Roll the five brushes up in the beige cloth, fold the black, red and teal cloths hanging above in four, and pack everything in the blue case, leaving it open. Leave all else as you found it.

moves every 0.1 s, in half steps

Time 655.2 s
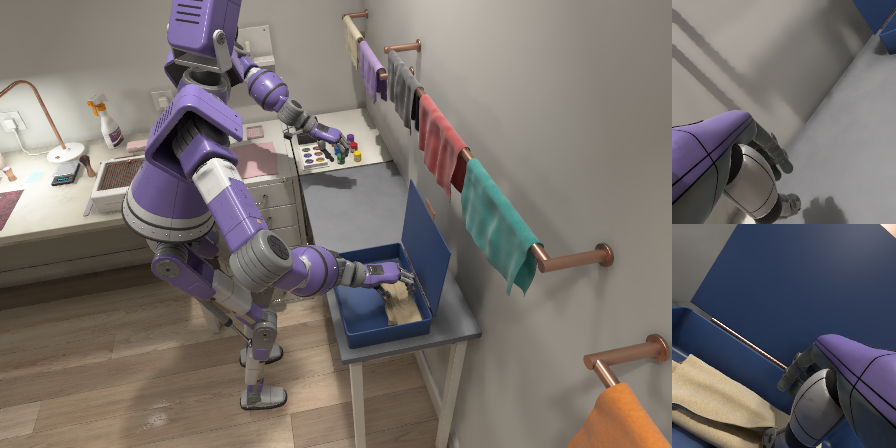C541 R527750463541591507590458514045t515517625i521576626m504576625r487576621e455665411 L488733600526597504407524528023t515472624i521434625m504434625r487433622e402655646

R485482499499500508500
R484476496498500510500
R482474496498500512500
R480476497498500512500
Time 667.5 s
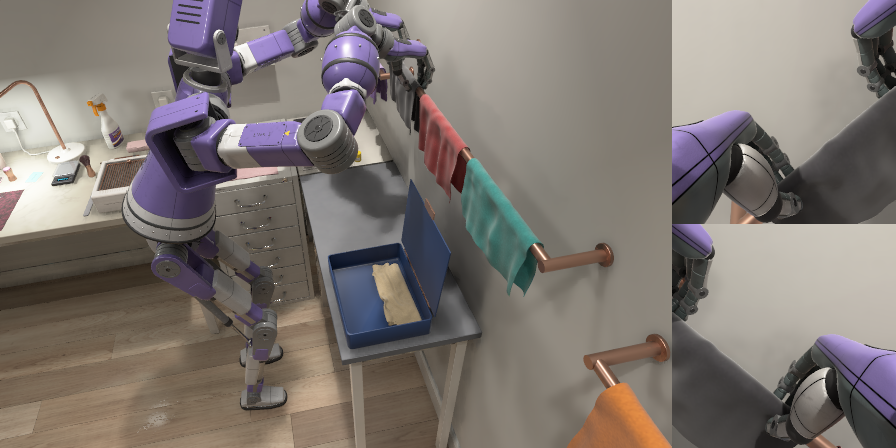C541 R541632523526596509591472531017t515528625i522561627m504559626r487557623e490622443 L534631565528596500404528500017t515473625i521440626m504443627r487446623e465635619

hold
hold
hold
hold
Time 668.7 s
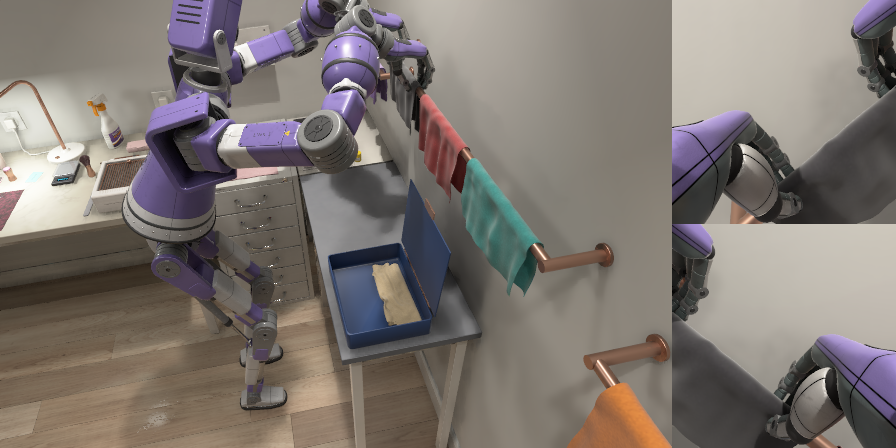C541 R541632523526596509591472531017t515528625i521561626m504559626r487557623e490622443 L534631565528596500404528500017t515473625i521440626m504443627r487446623e465635619

hold
hold
hold
hold
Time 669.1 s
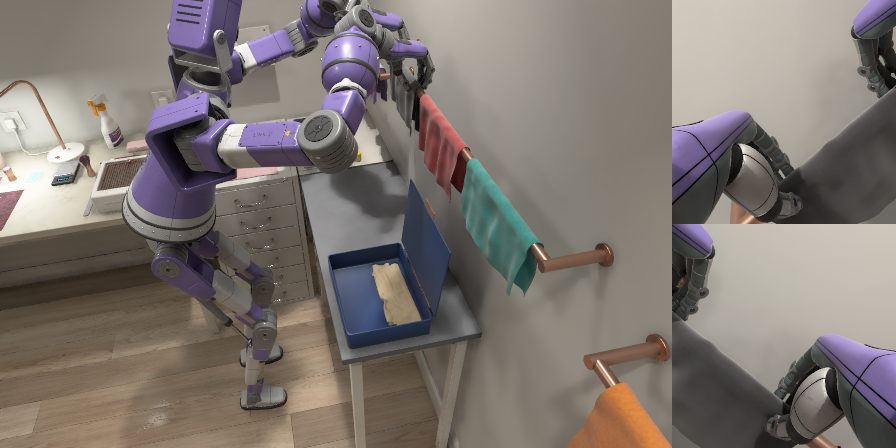C541 R541632523526596509591472531017t515528625i521561626m504559626r487557623e490622443 L534631565528596500404528500017t515473625i521440626m504443627r487446623e465635619

hold
hold
hold
hold
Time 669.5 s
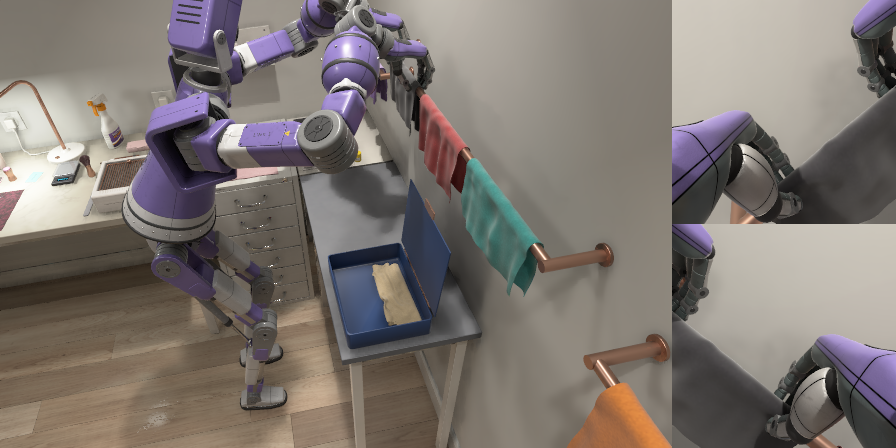C541 R541632523526596509591472531017t515528625i521561626m504559626r487557623e490622443 L534631565528596500404528500017t515473625i521440626m504443627r487446623e465635619

hold
hold
hold
hold
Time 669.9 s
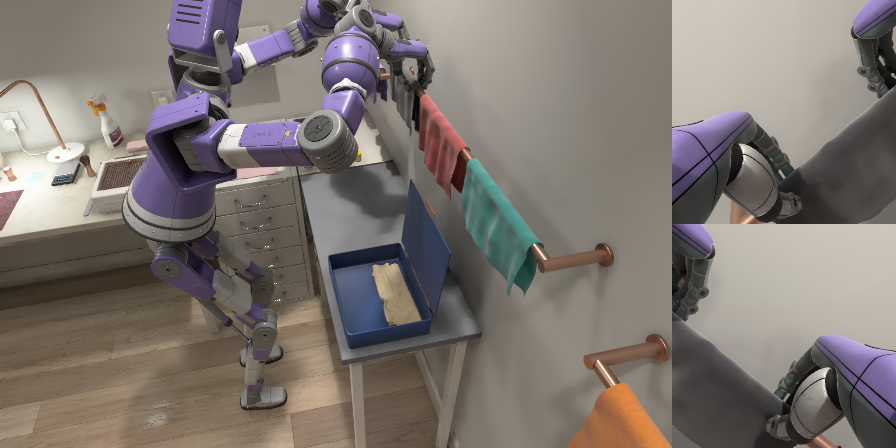C541 R541632523526596509591472531017t515528625i521561626m504559626r487557623e490622443 L534631565528596500404528500017t515473625i521440626m504443627r487446623e465635619

hold
hold
hold
R496498499 L498502499
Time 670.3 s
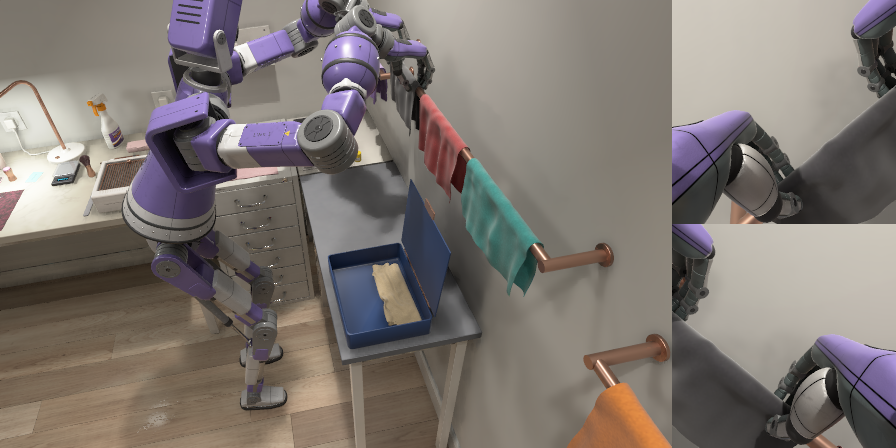C541 R541632523526596509591472531017t515528625i521561626m504559626r487557623e490622443 L534631565528596500404528500017t515473625i521440626m504443627r487446623e465635619

R496496499 L496500499
R496494499 L496498499
R494492498 L494496498
R494490498 L494494498
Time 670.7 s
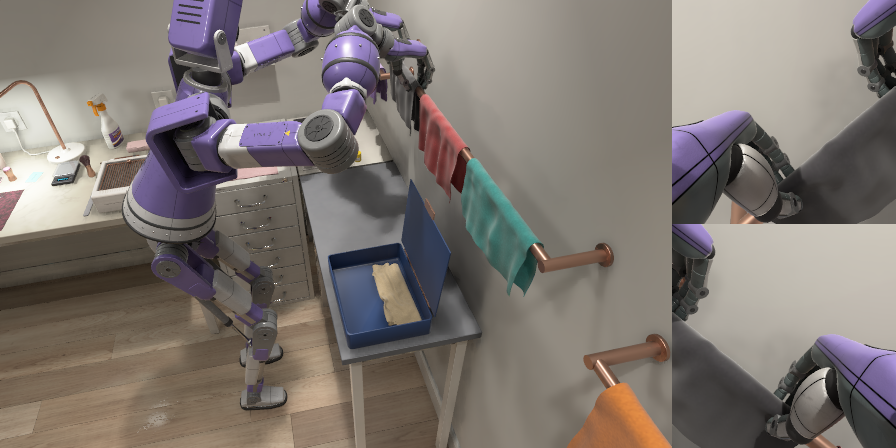C541 R541631523526596508591473531017t515528625i521561627m504559626r487557623e489622443 L534631565527596500404527500017t515473625i521440626m504443627r487446623e465634618

R494490498 L494492498
R494492500 L494494498
R494494500t500509498 L494496500
R498498499 L496498499i500505499
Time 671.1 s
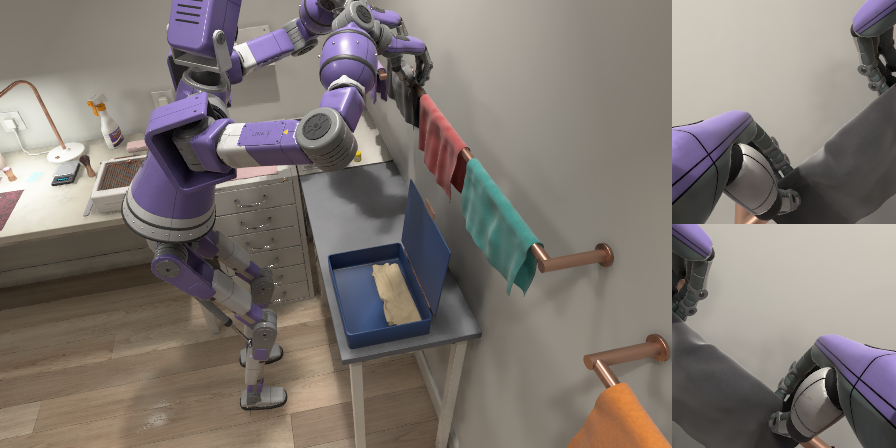C541 R540629523527596509591472530009t515534624i521558626m504557625r487554622e489621444 L533629564528596500404528500011t515468624i521442626m504443626r488448622e465633618

R498498499 L498498499i500505499
R498498499i500496499r500499500 L498498499
R496498499 L497498501i500503499m500503499
R498496499 L497496501t500498500
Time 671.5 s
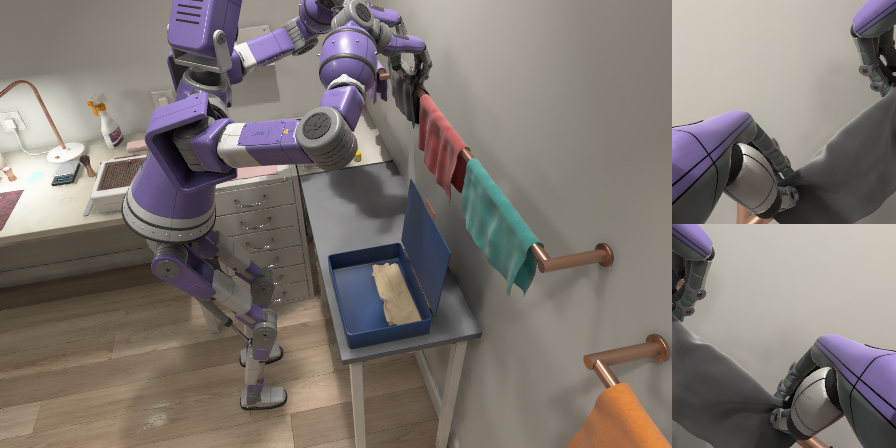C541 R540629523526596509591472530004t515537624i521555625m504556625r487553622e489621444 L532629564528596500404528500005t515465624i521445625m504445626r488449622e465633618

R498496499m500499500 L496496499
R498494499i500498500r500499500 L496496499i500502500
R496494499t500502500 L498494499t500498500i500502500
R498494499m500499500 L498494499i500502500m500502500
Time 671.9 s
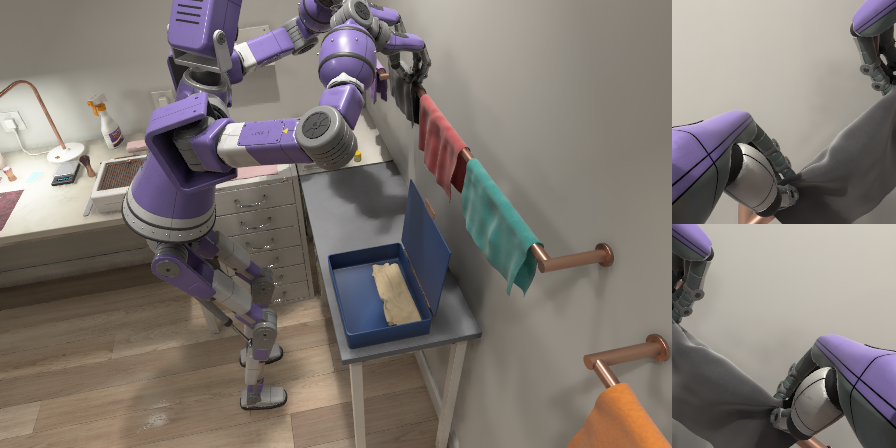C541 R539628523526596509591472530002t515537624i521554625m504555625r487552622e489620444 L532628564527596500404527500003t515464624i521446625m504446625r488449622e465632618

R498494499 L498494499t500497499i500502499
R497494501t500502500i500498500m500498500r500499500 L498494499i500503499m500502499
Ri500498499 Lm500502499
R498498499t500503499i500497499 L498496499
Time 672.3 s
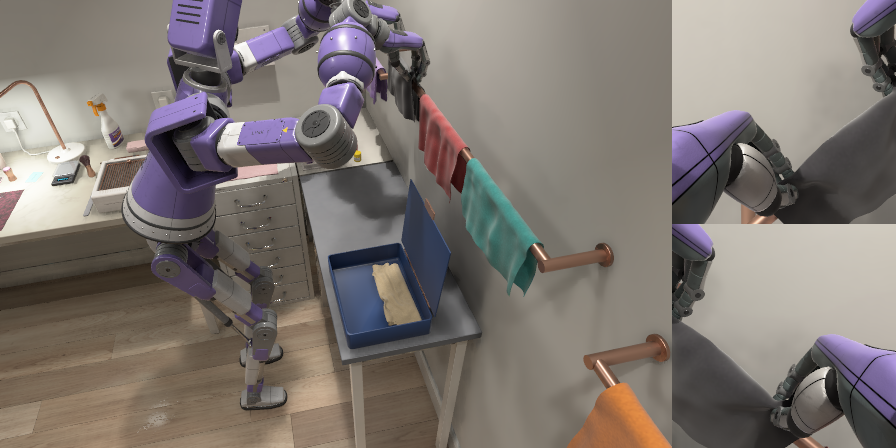C541 R539626523526596509591472530000t515538624i521553625m504554625r487551622e489620444 L531627564528596500404528500000t515463624i521448625m504448625r488449622e465632618

Rm500499500
Rr500499500
R500500500
hold
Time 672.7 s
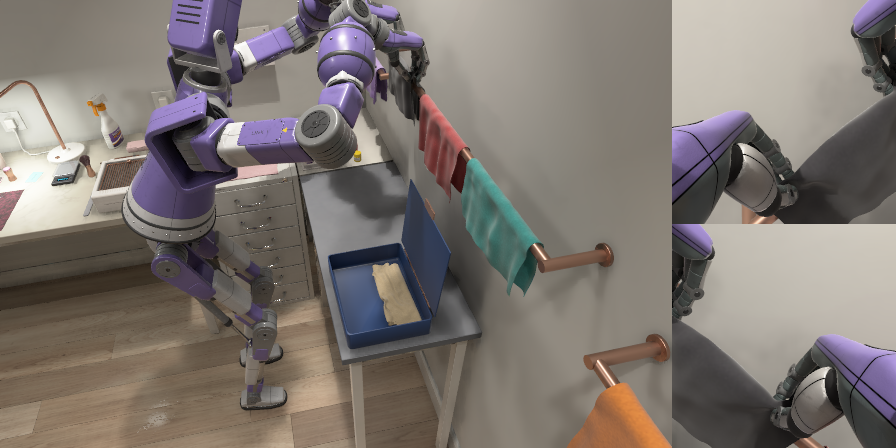C541 R538626522526596509591472530000t515538624i521552625m504553625r487550622e489619444 L531626564528596500404528500000t515463624i521448625m504448625r488449622e465631618

hold
Rr500499500
hold
hold
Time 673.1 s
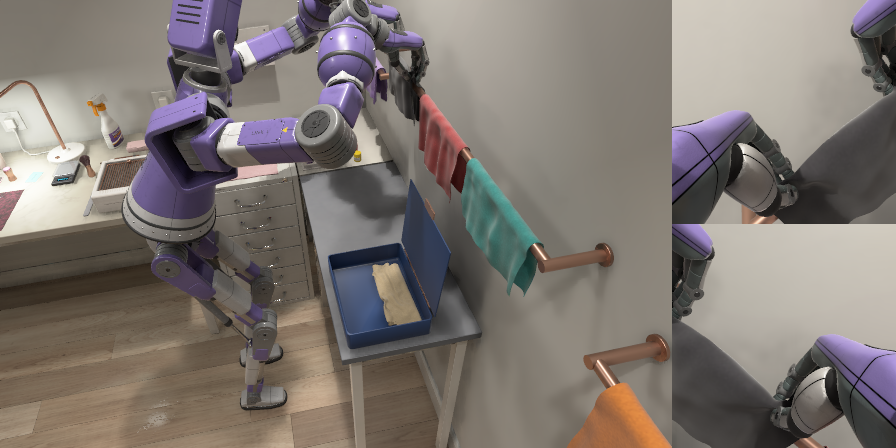C541 R538626522526596509591472530000t515538624i521552625m504553625r487550622e489619444 L531626564528596500404528500000t515463624i521448625m504448625r488449622e465632618

hold
Rr500499500
hold
hold
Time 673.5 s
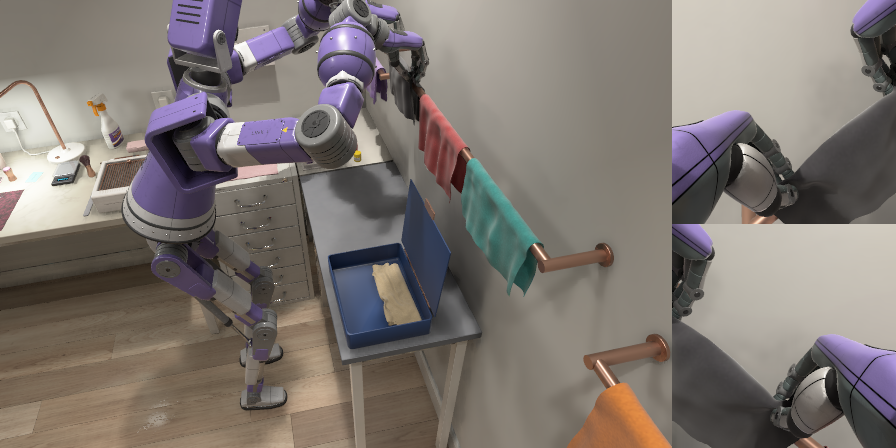C541 R538626522526596509591472530000t515538624i521552625m504553625r487549622e489619444 L531626564528596500404528500000t515463624i521448625m504448625r488449622e465632618

hold
Rr500499500
hold
R500498500t501506498i499496499m500498499 Lt500494498i499504499m500502499r500501499
R498496499t501507498r500499499 L499498502t500493498
R496492501i500495498 L497492501
R494486500t501507498 L494486500
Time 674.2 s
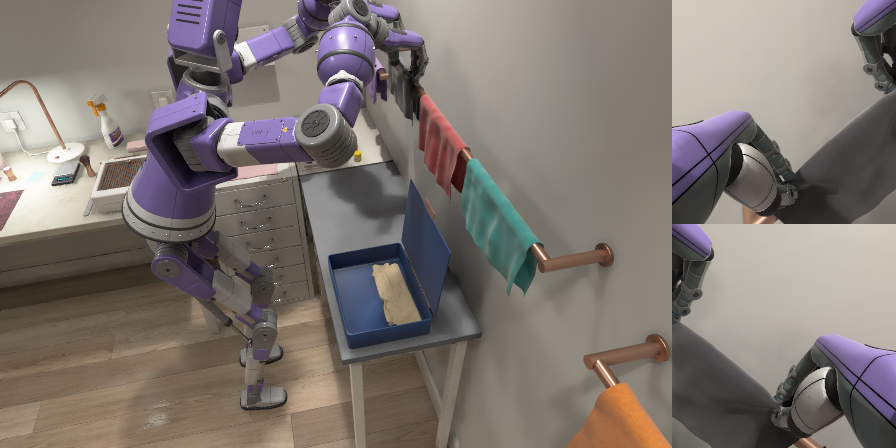C541 R538626522526596509591472530000t515539624i521552625m504552625r487547621e489619444 L531626564528596500404528500000t515463624i521448625m504448625r488450621e465631618

R492480499 L492480497r500499500
R491478497t501507498 L491478497
R490476498 L488476498
R488476498 L486476497
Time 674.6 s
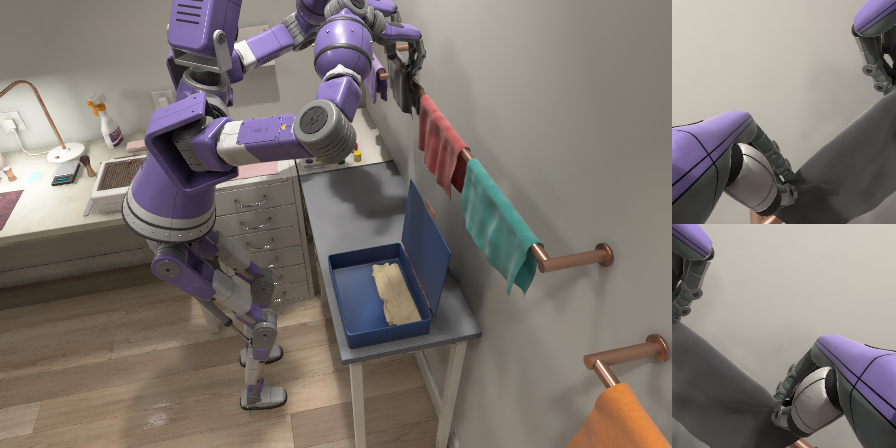C541 R537622522526596509591472530000t515539624i522552625m504552625r487547621e489617444 L529622564528596500404528500000t515463624i521448625m504448625r488449621e466629617

R482476498 L482476498
R476478496501500498500 L476476496501500498500
R468478495501500496500 L468480495501500496500e488478510
R460482492501500496500 L460484494500500494500e478472520
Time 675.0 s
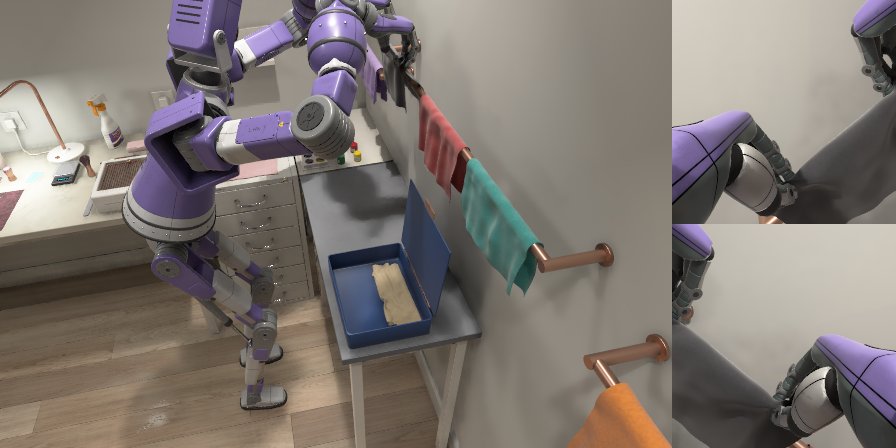C541 R532617521528596509591471530000t515539624i522552625m504552625r487547621e488614444 L524617563529596500404529500000t515463624i521448625m504448625r488449621e465625617

R454484492501500496500 L454484492500500494500e472468524
R452486491502502494500 L451486493499500496500e473470522
R452490491502500494500e487488483 L451492493499500496500e474474520
R452502491502500494500 L452502491500500494500e476484519
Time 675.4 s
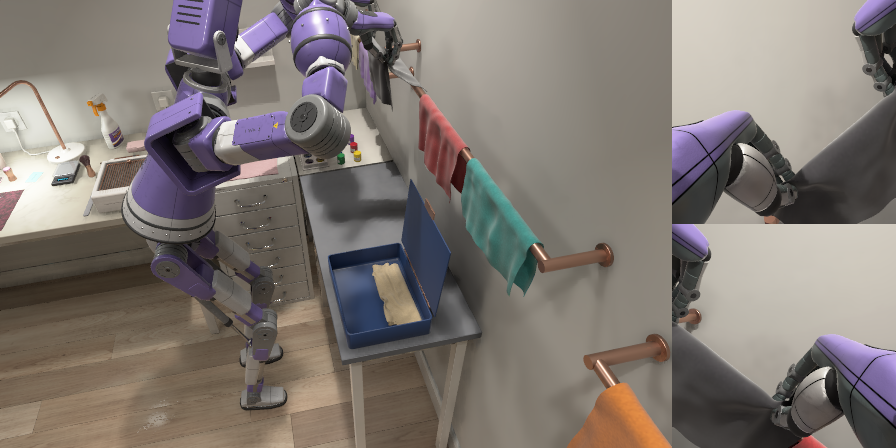C541 R523614520531594510590467529000t515539624i522552625m504552625r487547621e486613441 L516614562533595500405533500000t515463624i521448625m504448625r488449621e459619622

R452506491503500492500 L452508491501500492500e473484522
R454520492502500494500 L454522492500500494500e473490522
R460530494502500494500 L460530494500500494500
R468538495502500494500 L468538495499500496500
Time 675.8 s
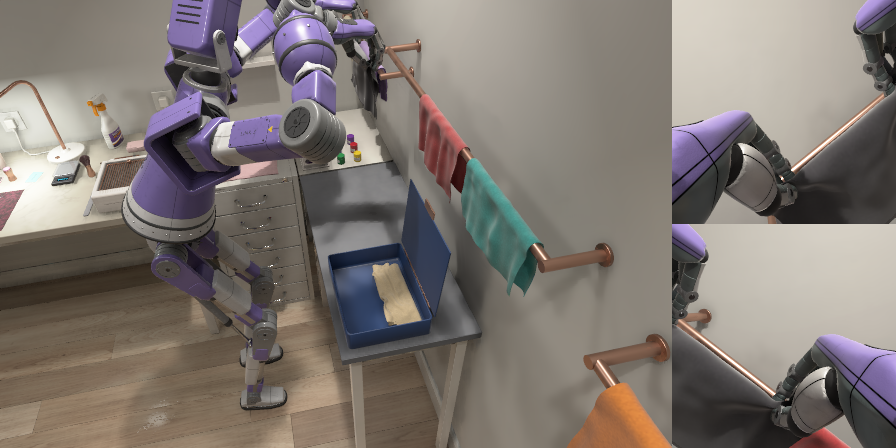C541 R513617518536592512588462529000t515539624i522552625m504552625r487547621e483613437 L506618560539592500408539500000t515463624i521448625m504448625r488449621e454618626

R480548497 L482548498499500497500
R494556500501500498500 L496558501499500497500
R505564504 L508566503
R513572505 L513572505
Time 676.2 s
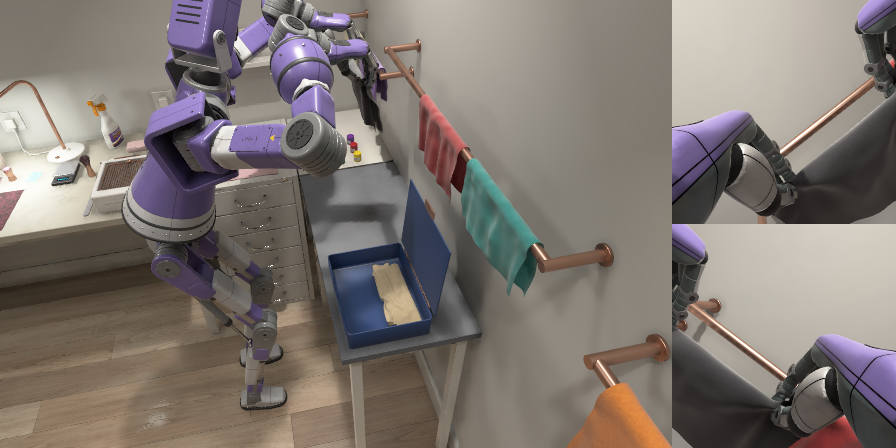C541 R511628518539591513587459528000t515539624i522552625m504552625r487547621e484619434 L504629560541591500409541500000t515463624i521448625m504448625r488449621e453624629

R518570504 L518570504
R518574504e502538488 L519572507
R518572504 L518570504
R517574506 L517574506e487540512
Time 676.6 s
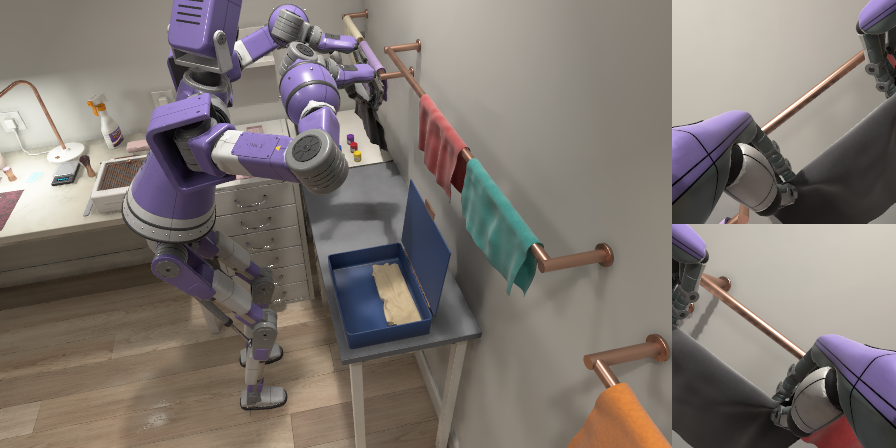C541 R514643519538591513587460528000t515539624i522552625m504552625r487547621e485627433 L507644561540592500408540500000t515463624i521448625m504448625r488449621e452634632

R517574506 L517574506e488546509
R517574506 L515576505
R513578505499500502500 L514578503499500502500
R511578504499500504500 L511578504501500504500
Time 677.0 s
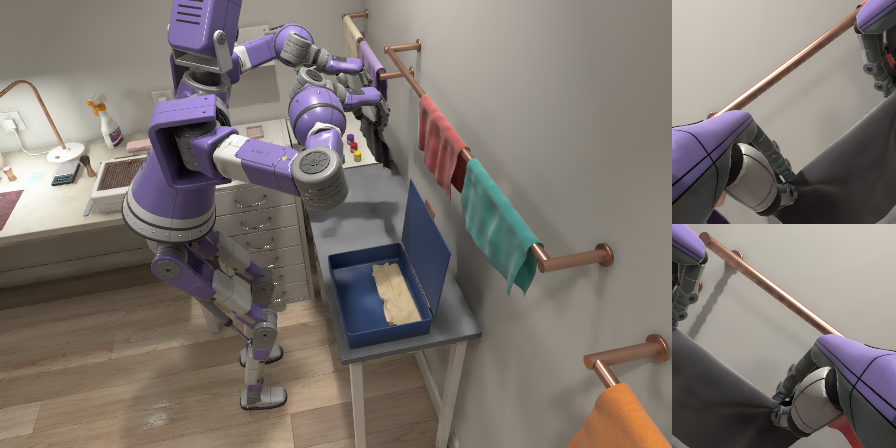C541 R518658520538592513587460528000t515539624i522552625m504552625r487547621e485636432 L511659562540592500408540500000t515463624i521448625m504448625r488449621e449643633

R509580503499500504500 L509578503
R509582503499500504500e496540499 L509582503501500504500
R508582503499500504500e496536499 L509582503499500504500
R508582503499500504500e496538501 L509582505499500504500
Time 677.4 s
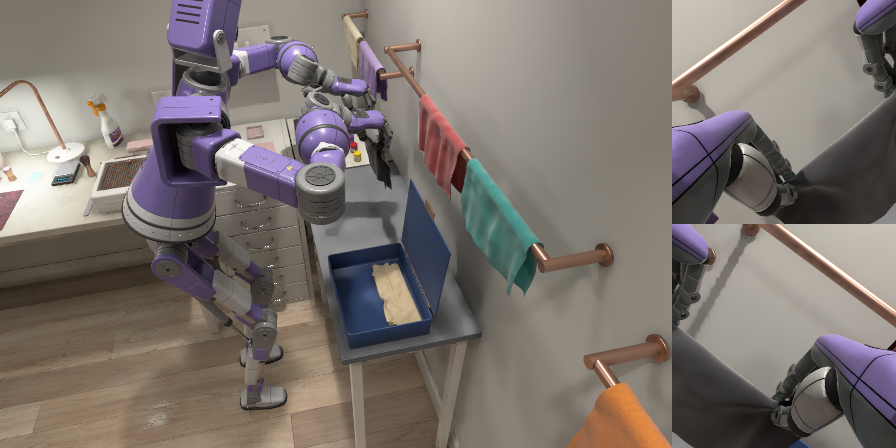C541 R520675521535593512588463529000t515539624i522552625m504552625r487547621e485644432 L513675562537593500407537500000t515463624i521448625m504448625r488449621e447651633

R508584503499500504500e495542502 L507582505501500504500
R507578505499500504500e495542502 L507578505501500504500
R508576503499500504500e494538504 L506576502499500504500
R505576504499500504500e496536505 L505576504499500504500
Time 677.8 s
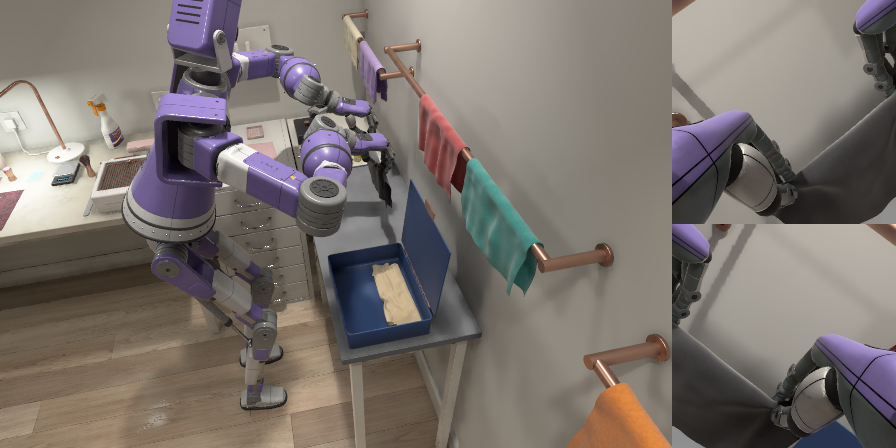C541 R521692522532594510589466529000t515539624i522552625m504552625r487547621e484653433 L514692563534594500406534500000t515463624i521448625m504448625r488449621e444659633

R506572502499500504500e496530505 L506572502501500504500
R506572502498500506500 L504572501500500506500
R506570502498500506500 L504570501500500506500
R503568503 L503566503e494522494
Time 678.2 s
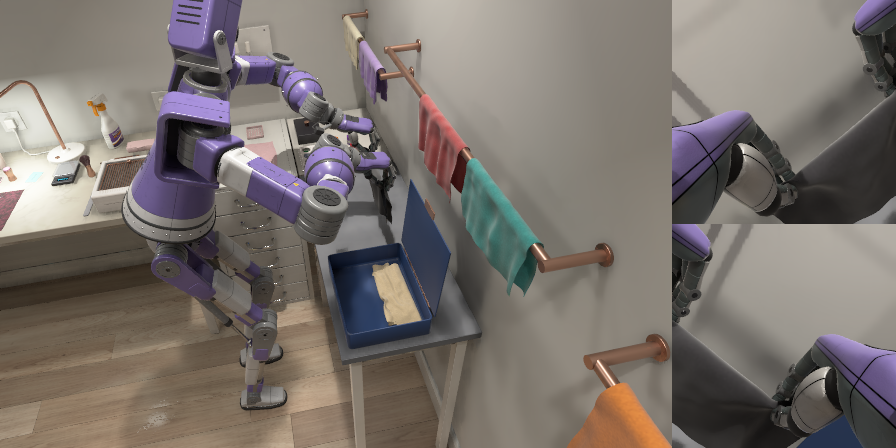C541 R522706522529595509590470530000t515539624i522552625m504552625r487547621e483659435 L515707564530595500405530500000t515463624i521448625m504448625r488449621e443665632

R501564503501500504500 L503564503501500504500e496520492
R501558503501500504500 L501558503e496518492
R502544501499500504500 L502544501499500504500
R502532501 L502532501
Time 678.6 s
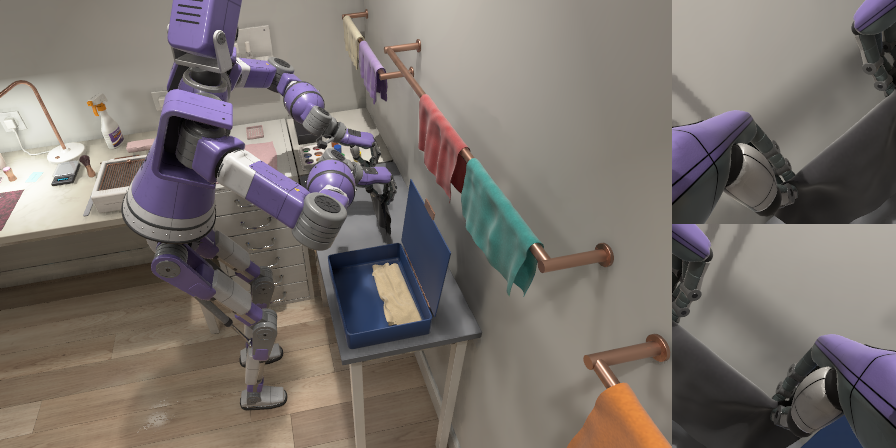C541 R522718523526596509591472530000t515539624i522552625m504552625r487547621e482665436 L515719564528596500404528500000t515463624i521448625m504448625r488449621e442669630

R502514501 L502514501
hold
hold
hold
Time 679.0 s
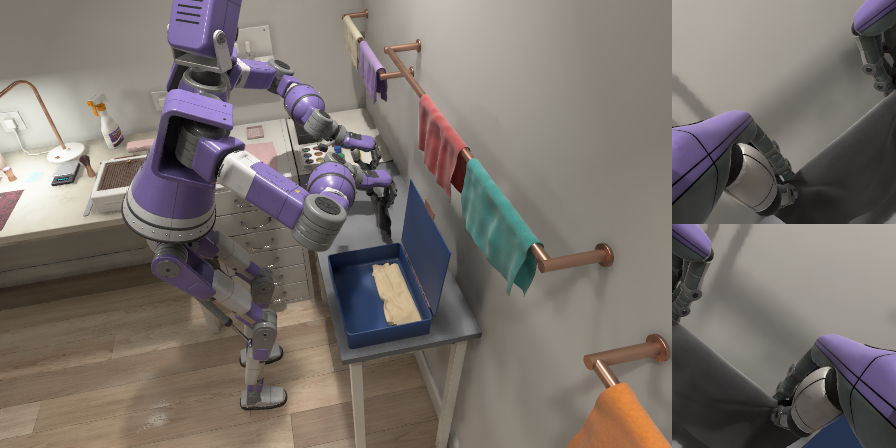C541 R522720523526596508591473530000t515539624i522552625m504552625r487547621e482666437 L515721564527596500404527500000t515463624i521448625m504448625r488449621e442669630

L500500500
R500500500
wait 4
R500504500 L500502500
R500508500 L500508500
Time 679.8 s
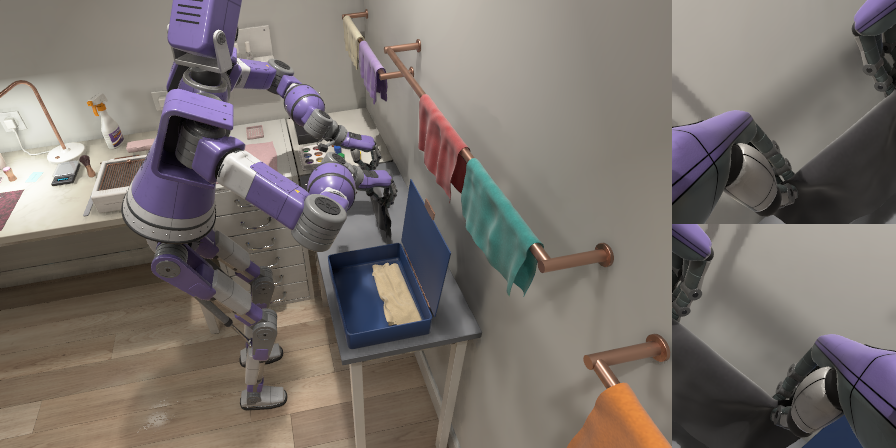C541 R522721523526596508591473530000t515539624i522552625m504552625r487547621e482666437 L515721564527596500404527500000t515463624i521448625m504448625r488449621e442669630

R502516501 L502516501
R504522501 L504522501
R504528499 L504528501
R502532501e498510506 L502532501
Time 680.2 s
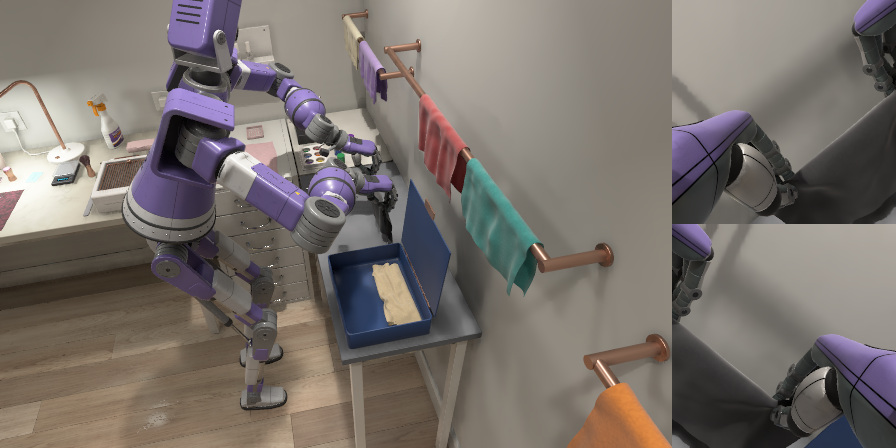C541 R523725523526596508591473530000t515539624i522552625m504552625r487547621e481668437 L516726564527596500404527500000t515463624i521448625m504448625r488449621e441671629

R498532499501500498500e496512505 L498534499501500498500
R492528499501500496500e493514502 L492530497501500496500
R484526496502500494500 L484526496499500496500
R478522496502500494500 L480520497500500494500
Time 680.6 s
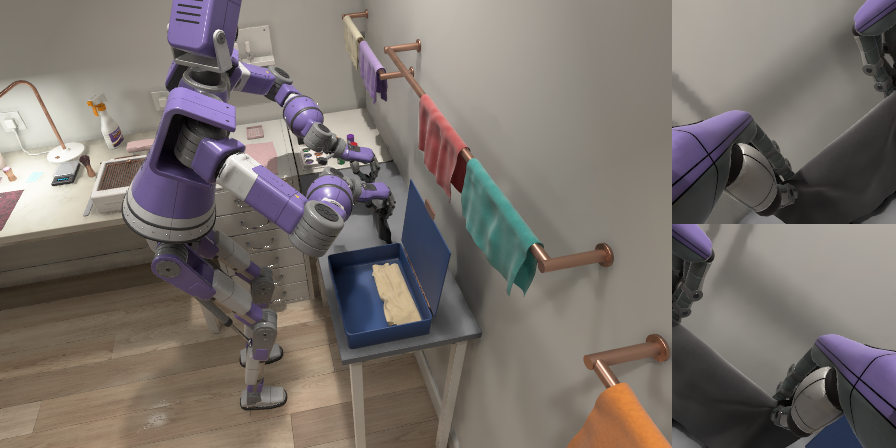C541 R521731522529595509590470530000t515539624i522552625m504552625r487547621e480671438 L514731564530596500404530500000t515463624i521448625m504448625r488449621e440675628

R476518496503500492500 L474518497501500492500
R472518494503500492500 L472518496499500491500
R472518494503500492500 L472516496499500491500
R472516496503500492500 L472516496501500492500e485512501
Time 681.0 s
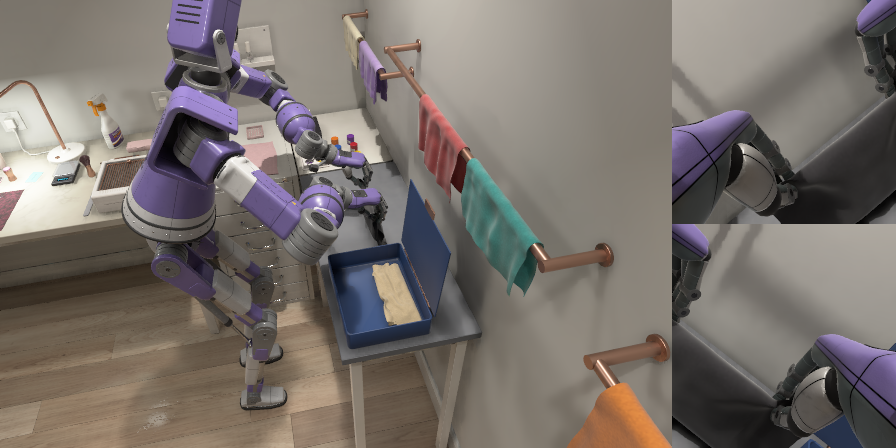C541 R516735522534594511589465529000t515539624i522552625m504552625r487547621e476675436 L509735563535594500406535500000t515463624i521448625m504448625r488449621e435678628

R472518496503500492500 L472518494501500492500
R470520494503500492500 L472520494501500492500
R472518494503500492500e486516497 L472520496500500494500
R474518495503500492500e487514500 L474520497500500494500
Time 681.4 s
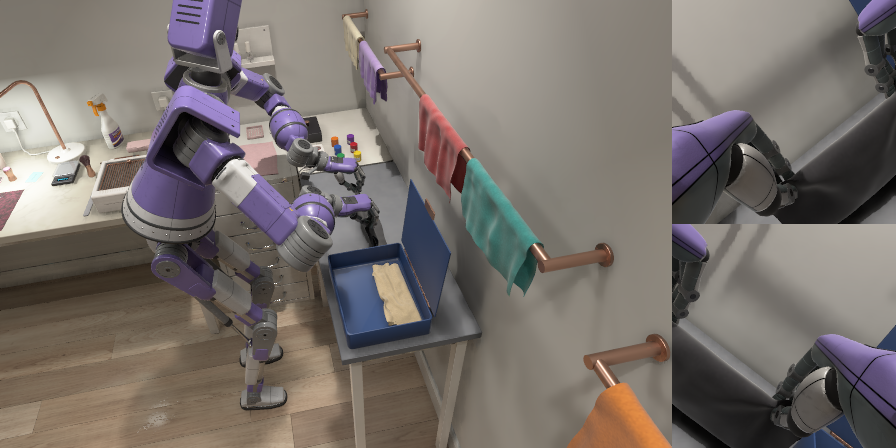C541 R510738521539591513587459529000t515539624i522552625m504552625r487547621e473679436 L503739562540592500408540500000t515463624i521448625m504448625r488449621e432681628

R474520497503500492500e487516500 L474520495501500492500
R474522495503500492500 L474522495499500491500
R474522495503500492500 L474522495499500491500
R474520495503500492500 L474520497500500494500
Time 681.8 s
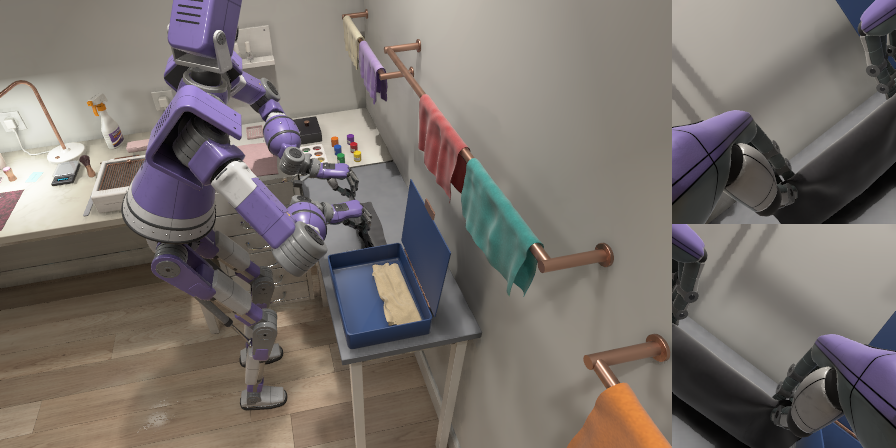C541 R505742520543589514584454528000t515539624i522552625m504552625r487547621e470683435 L498743561546589500411546500000t515463624i521448625m504448625r488449621e427684627

R474520497502500494500 L472520494500500494500
R474520495502500494500 L472520494500500494500
R474520495502500494500 L474520495501500492500
R474520495502500494500 L475520498500500494500
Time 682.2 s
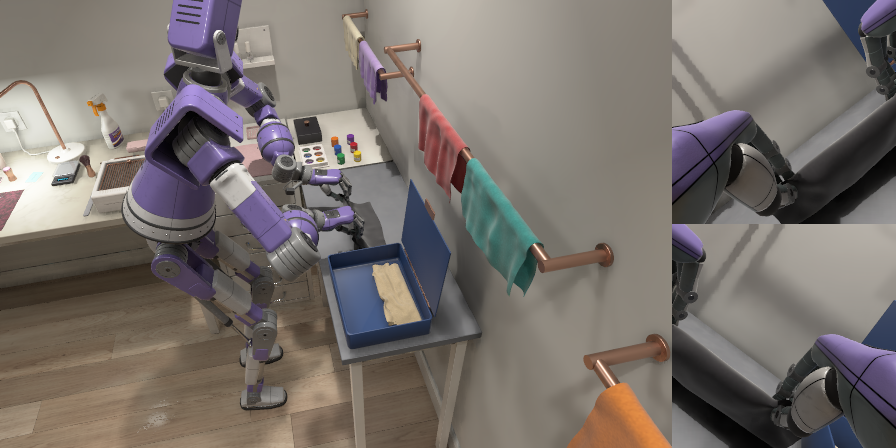C541 R500746519547587516583451527000t515539624i522552625m504552625r487547621e466686435 L493746560549587500413549500000t515463624i521448625m504448625r488449621e424688626

R478518496502500494500 L477518498499500496500
R476518496502500494500 L478518496499500496500
R478516496e492512505 L478518496499500496500e494508494
R476518496501500496500e492512505 L476518496499500496500
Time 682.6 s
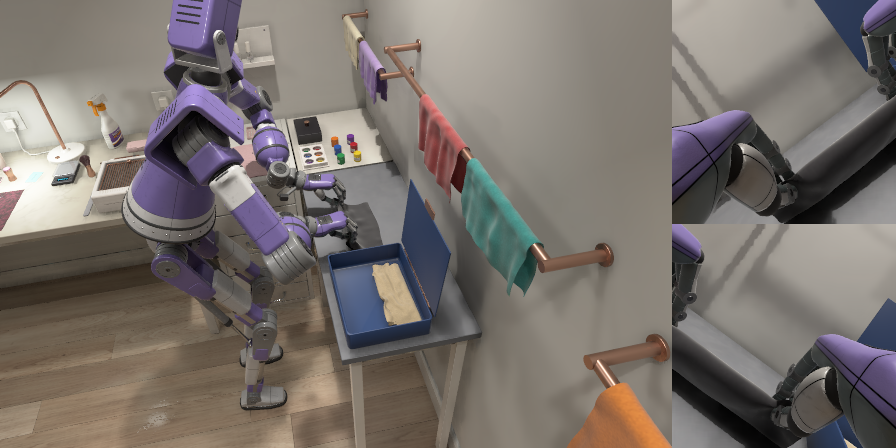C541 R495750518550585517581447527000t515539624i522552625m504552625r487547621e463689436 L488750560553585500415553500000t515463624i521448625m504448625r488449621e421690625

R478518496502500494500e490512505 L478516496499500496500
R476518496 L476516496501500496500
R478516496501500496500 L478516496501500496500
R482514498501500496500 L481514495499500496500
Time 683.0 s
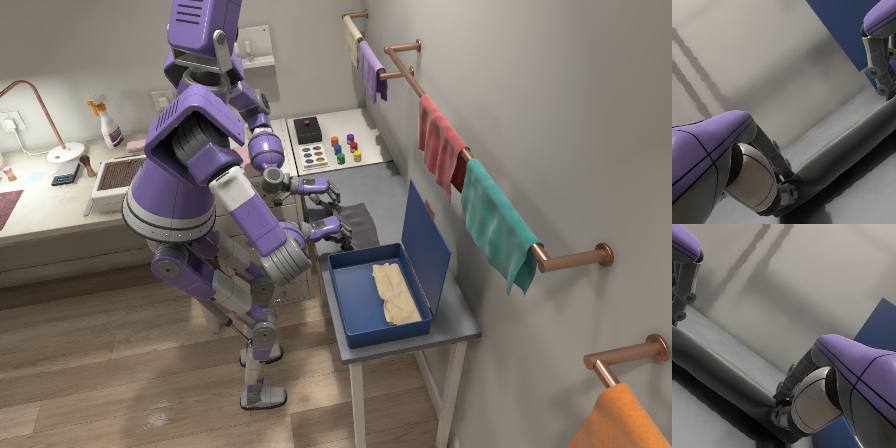C541 R491753517552583518579445526000t515539624i522552625m504552625r487547621e461692437 L484753559555584500416555500000t515463624i521448625m504448625r488449621e419692624

R480514497 L482514498499500496500
R482512496499500497500 L484510498
R484510496501500498500 L484510498501500498500
R488508498501500498500 L488508498
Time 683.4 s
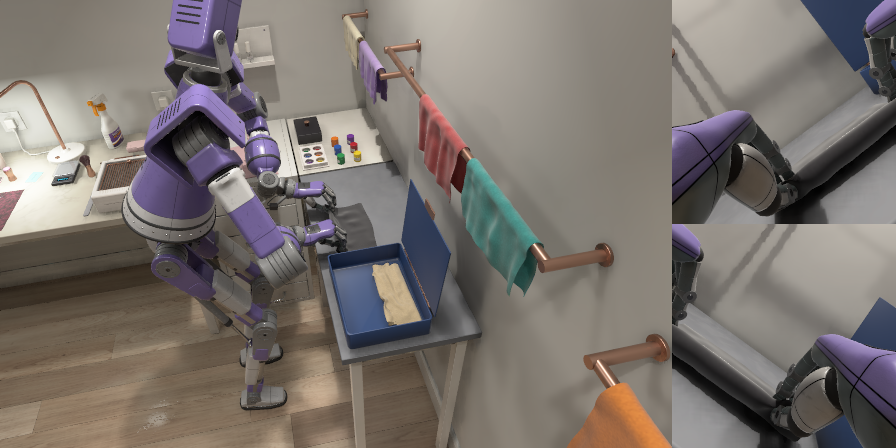C541 R488755517554582518578443526000t515539624i522552625m504552625r487547621e458694437 L480756559557582500418557500000t515463624i521448625m504448625r488449621e417693623

R494504500 L492506497
R496502499 L496504499
R498502499
L498500499
